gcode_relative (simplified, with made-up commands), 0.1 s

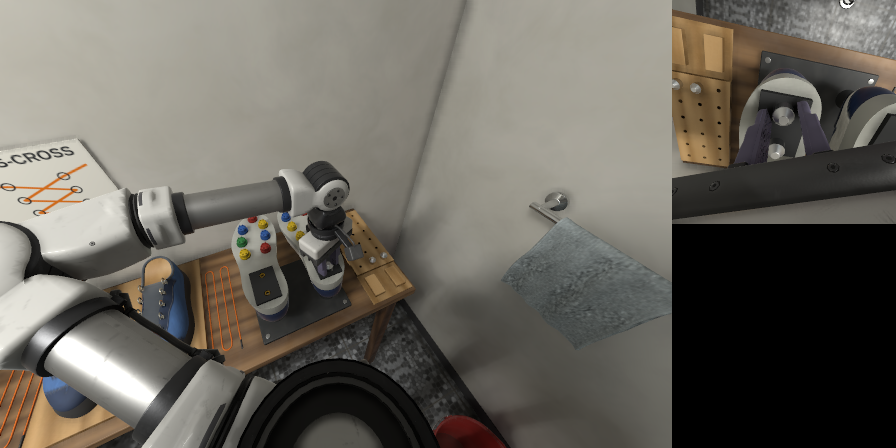R 570 26 176, 0 0 -100, -78 63 0, 30. Base. Camera 251 2 640, 70 1 -72, 2 -100 0

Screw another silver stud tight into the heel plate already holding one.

G91 G1 X0.0 Y0.0 Z0.0 A0.0 B0.0 C0.0 S12.2
